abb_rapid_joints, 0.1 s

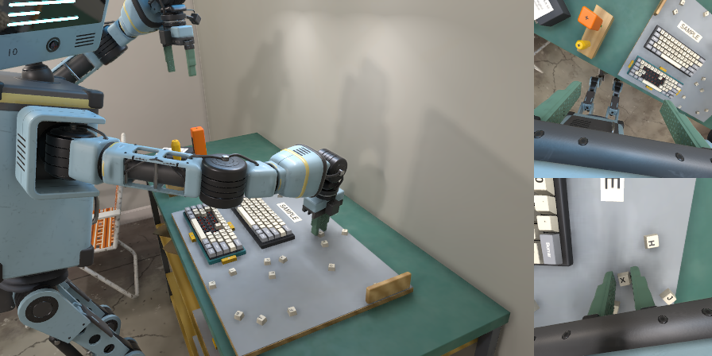R joints 89 53 -80 53 94 -80 -90, 556 -496 896, 1 17 -99, 100 -4 0, 22. L joints 135 -7 -73 57 -71 115 -107, 426 -70 1316, 0 0 -100, 0 -100 0, 110. Torso joints 478. Base. Camera -163 -1144 1516, 58 70 -43, 75 -66 -5
T_ROB_R: MoveAbsJ [89.1,52.6,-80.1,52.5,93.8,-80.1,-90.0], vmax, fine, tool0;
T_ROB_R: g_MoveTo 22.3;
T_ROB_L: MoveAbsJ [135.4,-7.0,-73.0,57.0,-71.1,115.2,-107.3], vmax, fine, tool0;
T_ROB_L: g_MoveTo 110.0;
Set_torso [478.2];
Set_base [0.0,0.0,0.0];

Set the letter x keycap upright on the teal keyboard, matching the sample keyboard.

T_ROB_R: g_MoveTo 9.7;
